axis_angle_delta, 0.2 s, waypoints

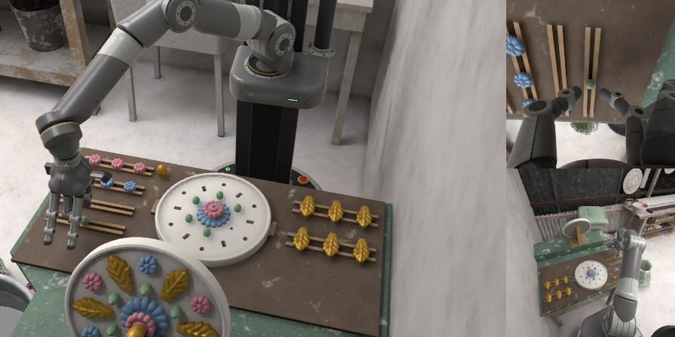R 617 -410 852, 0 0 -100, 100 -5 0, 30, tips 0 -28 176, 30 123 159, 0 25 178, -30 123 159. Camera 1484 138 1959, -70 -8 -70, -16 99 4

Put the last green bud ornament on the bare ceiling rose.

position: 0.0 0.1 -1.4; rotation: 0.41 -0.08 0.91 0.1; gripper: 3.0; thumb: 0.0 0.0 0.0; index: 0.0 0.2 -0.2; middle: 0.0 -0.1 0.0; ring: 0.0 0.2 -0.2
